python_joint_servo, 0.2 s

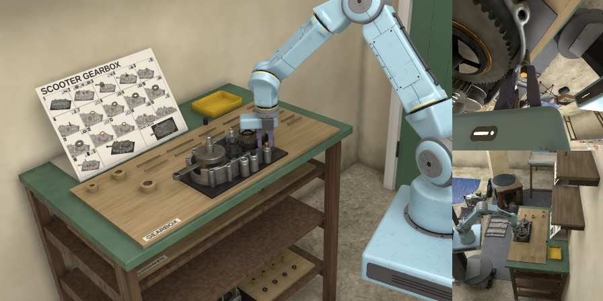R joints 29 38 34 106 -43 53 -113, 551 -44 86, 0 0 -100, -87 -49 0, 20. Torso joints 491. Camera -102 1148 847, 48 -72 -50, -85 -52 -8
arm.servo_j([0.512, 0.656, 0.597, 1.858, -0.748, 0.917, -1.965])
arm.gripper.move(0.020)
torso.move(0.491)

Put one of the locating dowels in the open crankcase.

arm.servo_j([0.516, 0.646, 0.602, 1.857, -0.744, 0.928, -1.974])
arm.gripper.move(0.025)
